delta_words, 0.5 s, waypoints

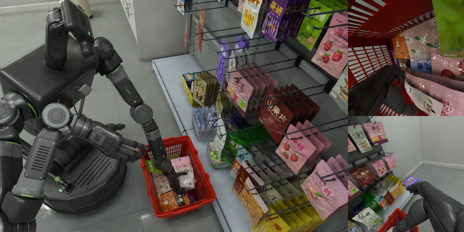R -125 573 454, 54 67 51, 66 4 -75, 96, tips 15 -12 123, 21 106 124, 4 106 125, -13 107 122, -28 104 102. L 69 1242 659, 75 56 34, 19 -68 71, 82, tips 15 2 124, 21 -95 125, 4 -96 126, -13 -96 122, -27 -96 106. Camera 1370, 1 72 69, 100 -1 0

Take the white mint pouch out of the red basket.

R right 0 tipaway 0 L up 2 near 1 tipaway 1 close 25t500486500i500512500m500514500r500514500l500511502
